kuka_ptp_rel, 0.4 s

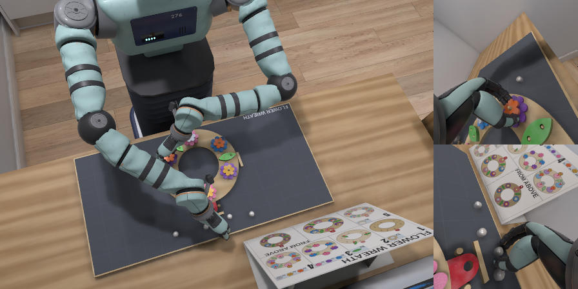R joints 88 24 -91 54 86 -42 41, 657 -3 31, 0 0 -100, 87 50 0, 25, tips 13 20 104, 20 58 105, 6 59 106. L joints 68 27 -70 109 64 -75 57, 398 -87 48, 0 0 -100, -50 86 0, 27, tips 13 -17 105, 19 -56 105, 5 -56 105. Torso joints 227. Base. Camera 848 -120 1128, -38 17 -91, 30 95 5

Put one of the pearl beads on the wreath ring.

R: PTP_REL {A1 -0.18, A2 -0.17, A3 -0.05, A4 -0.17, A5 -0.21, A6 0.17, A7 0.03}
R: GRIP(25.8)
L: PTP_REL {A1 -0.13, A2 0.04, A3 -0.06, A4 -0.06, A5 -0.15, A6 0.16, A7 -0.13}
L: GRIP(11.9)
